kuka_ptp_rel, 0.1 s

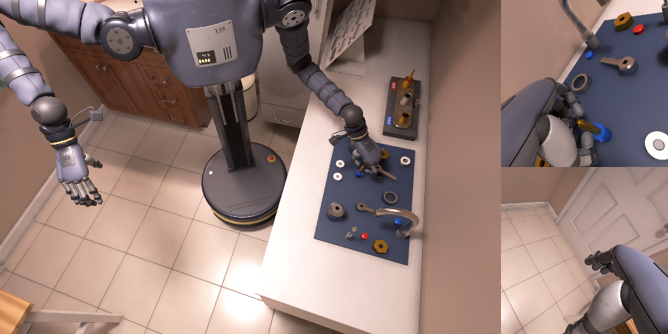R joints 22 123 -52 138 52 -23 61, 351 -409 323, 0 0 -100, 100 0 0, 96, tips 15 -12 123, 21 106 124, 4 106 125, -13 107 122, -28 104 102. L joints -21 13 21 110 9 -53 16, 383 433 64, 7 3 -100, -88 -46 -8, 13, tips 17 -27 106, 18 -66 108, 7 -43 74, -10 -40 66, -21 -39 60. Torso joints 833. Base. Camera 800 0 1011, -49 3 -87, 21 97 -8

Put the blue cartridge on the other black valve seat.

R: PTP_REL {A1 -0.04, A2 -0.03, A3 0.07, A4 -0.01, A5 0.03, A6 -0.05, A7 -0.01}
L: PTP_REL {A1 0.02, A2 0.01, A3 -0.01, A4 -0.09, A5 0.00, A6 0.06, A7 -0.01}
L: GRIP(12.7)
